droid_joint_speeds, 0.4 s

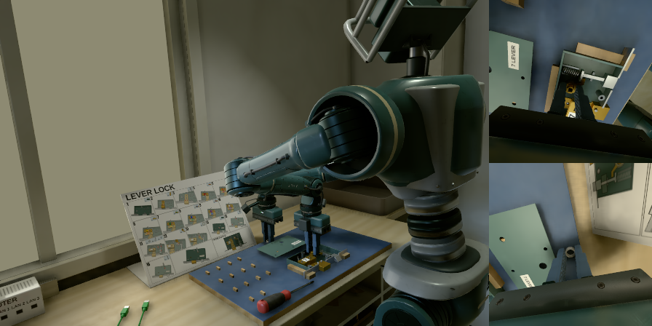R joints 57 -5 -62 38 -134 81 128, 553 -15 32, 0 0 -100, 100 0 0, 17. L joints 69 9 -104 92 -112 74 0, 360 -28 46, 0 -1 -100, -100 -3 0, 17. Torso joints 486. Base. Camera -350 806 550, 76 -62 -19, -64 -77 -7

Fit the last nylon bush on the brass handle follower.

[0.00, 0.00, 0.00, 0.00, 0.00, 0.00, 0.00, 0.91, 0.10, 0.13, 0.08, 0.24, 0.06, 0.06, 0.05, 0.85, 0.000, 0.000, 0.000, 0.000]
